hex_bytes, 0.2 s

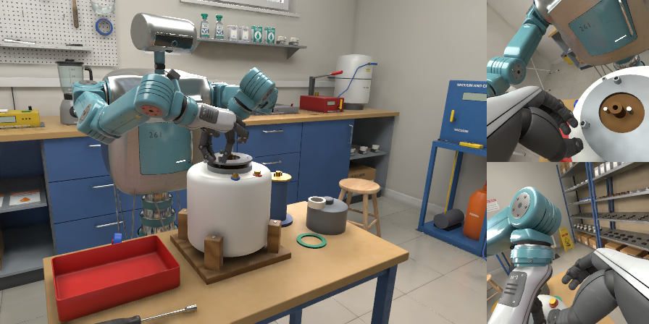R -34 153 837, 20 57 80, 97 0 -24, 44, tips 15 17 124, 21 76 126, 4 77 126. L -63 229 906, 0 100 0, 97 0 -24, 16, tips 15 -31 124, 24 -62 125, 6 -62 125. Base. Camera 1243, 1 26 97, 100 -3 0

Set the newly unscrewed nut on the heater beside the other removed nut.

80080080080080080089E80080080080080080080080080080D7FA801800800800D568008008008008008007FC7ED809800800800
